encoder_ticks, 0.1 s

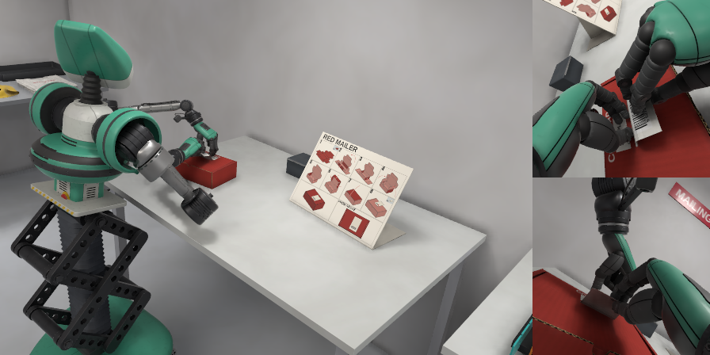R joints 39 33 -69 121 -48 -70 82, 521 -17 118, 82 6 -57, 57 3 82, 0, tips 15 41 124, 24 52 125, 6 53 125, -10 43 56, -22 41 51. L joints 78 26 -68 78 87 -64 -30, 571 -4 89, 1 -1 -100, -27 96 -1, 12, tips 16 -33 124, 23 -61 125, 6 -59 125, -10 -40 66, -21 -39 60. Torso joints 219. Base. Camera -749 -1347 858, 72 55 -42, 63 -77 6
2497,2423,1265,3422,1499,1248,2978,0,15,41,124,24,52,125,6,53,125,-10,43,56,-22,41,51,2940,2342,1270,2939,3036,1316,1712,12,16,-33,124,23,-61,125,6,-59,125,-10,-40,66,-21,-39,60,219,0,0,2048

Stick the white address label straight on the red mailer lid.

2498,2422,1265,3419,1502,1249,2978,0,14,50,121,22,47,123,5,49,123,-10,43,56,-21,42,51,2937,2342,1268,2939,3038,1314,1710,0,16,-41,122,23,-56,124,6,-56,124,-10,-40,64,-20,-39,56,219,0,0,2048
